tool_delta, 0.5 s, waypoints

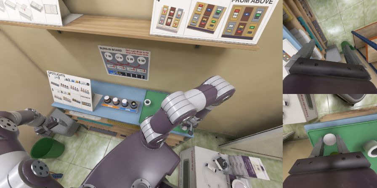R 338 776 262, 0 100 0, -98 0 19, 42. L -570 686 211, 0 100 0, -74 0 -67, 94. Base. Head -42 53. Camera 816, 0 80 60, 100 0 0

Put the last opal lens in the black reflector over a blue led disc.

R484575450500501500495 L500501500500500500500 B500500500 E501500
